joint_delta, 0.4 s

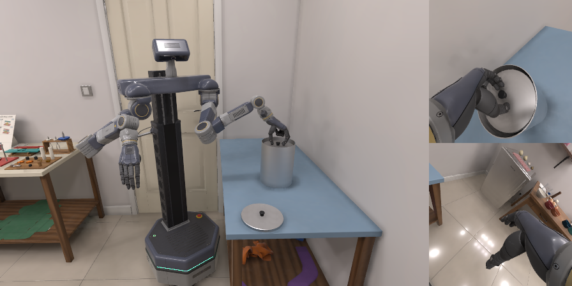R joints 96 58 -82 132 43 -89 43, 373 -342 943, 0 0 -100, 94 -34 0, 96, tips 15 -12 123, 21 106 124, 4 106 125, -13 107 122, -28 104 102. L joints -34 67 66 104 -63 -81 -11, 500 354 982, 0 0 -100, -67 -74 1, 41, tips 15 -19 124, 24 -75 125, 6 -74 125, -10 -40 66, -21 -39 59. Torso joints 553. Base. Camera 1241 -540 1378, -78 53 -33, 56 82 -3

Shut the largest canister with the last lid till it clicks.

Rt500500500 L512526474498478477491501t500500500i500500500m500500500r500500500l501500500 B500500500
